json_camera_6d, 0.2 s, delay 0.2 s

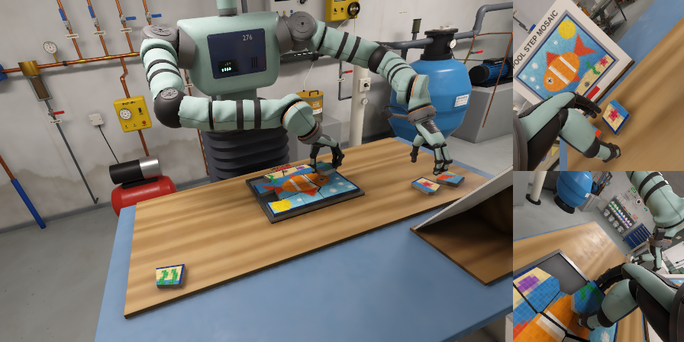R 195 -13 752, 10 87 48, 95 -23 22, 49, tips 13 6 105, 18 69 105, 3 66 105. L 449 -17 704, 9 87 49, -32 -44 84, 60, tips 13 -3 104, 18 -76 106, 4 -75 105. Base. Camera 434, -10 -87 -48
{"right": {"position": [0.195, -0.013, 0.752], "rotation": [-0.308, -0.427, 0.850, 0.946, -0.235, 0.225], "gripper": 0.049, "thumb": [0.013, 0.006, 0.105], "index": [0.018, 0.069, 0.105], "middle": [0.003, 0.066, 0.105]}, "left": {"position": [0.449, -0.017, 0.704], "rotation": [-0.944, 0.230, -0.236, -0.317, -0.437, 0.842], "gripper": 0.060, "thumb": [0.013, -0.003, 0.104], "index": [0.018, -0.076, 0.106], "middle": [0.004, -0.075, 0.105]}, "base": [0.000, 0.000, 0.000]}

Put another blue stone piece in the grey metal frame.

{"right": {"position": [0.205, -0.020, 0.791], "rotation": [-0.475, -0.385, 0.791, 0.874, -0.310, 0.374], "gripper": 0.034, "thumb": [0.013, 0.012, 0.105], "index": [0.018, 0.067, 0.105], "middle": [0.003, 0.064, 0.105]}, "left": {"position": [0.518, -0.002, 0.698], "rotation": [-0.786, 0.369, -0.496, -0.610, -0.326, 0.723], "gripper": 0.060, "thumb": [0.013, -0.004, 0.104], "index": [0.018, -0.075, 0.106], "middle": [0.004, -0.075, 0.105]}, "base": [0.000, 0.000, 0.000]}
